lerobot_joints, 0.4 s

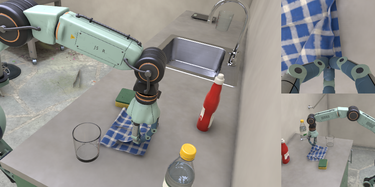R joints -12 41 54 -2 76 46, 606 131 964, -1 0 -100, 83 -56 -1, 1, tips 0 -6 148, 7 6 149, -7 6 149. Torso joints 218. Camera 759 -344 1469, -28 78 -56, 91 40 11
{"j1.pos": -12.2, "j2.pos": 41.1, "j3.pos": 54.0, "j4.pos": -2.2, "j5.pos": 75.7, "j6.pos": 46.5, "grip.pos": 0, "thumb_x.pos": 0.0, "thumb_y.pos": -6.4, "thumb_z.pos": 148.5, "index_x.pos": 7.0, "index_y.pos": 6.1, "index_z.pos": 148.5, "middle_x.pos": -7.1, "middle_y.pos": 6.0, "middle_z.pos": 148.7, "t1.pos": 217.7}

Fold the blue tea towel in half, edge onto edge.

{"j1.pos": -10.0, "j2.pos": 47.5, "j3.pos": 46.1, "j4.pos": -1.9, "j5.pos": 76.9, "j6.pos": 44.1, "grip.pos": 0, "thumb_x.pos": 0.0, "thumb_y.pos": 5.4, "thumb_z.pos": 142.7, "index_x.pos": -4.8, "index_y.pos": -3.4, "index_z.pos": 140.8, "middle_x.pos": 5.5, "middle_y.pos": -2.6, "middle_z.pos": 141.0, "t1.pos": 217.7}
